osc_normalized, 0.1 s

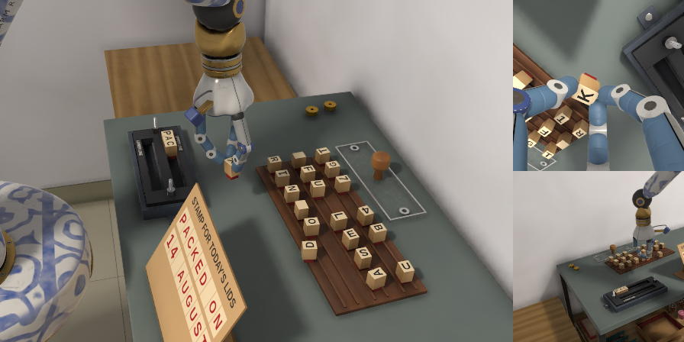R 459 163 909, 3 -8 -100, -33 94 -8, 15, tips 0 -30 147, 8 4 147, -8 4 146. Base. Camera 270 -631 1499, 23 76 -61, 96 -27 3

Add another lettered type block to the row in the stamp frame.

[-0.054, 0.082, 0.000, -0.007, -0.004, 0.219, 0.99, 0.000, 0.000, 0.000, 0.000, 0.000, 0.000, 0.000, 0.000, 0.000, 0.000, 0.000, 0.000]
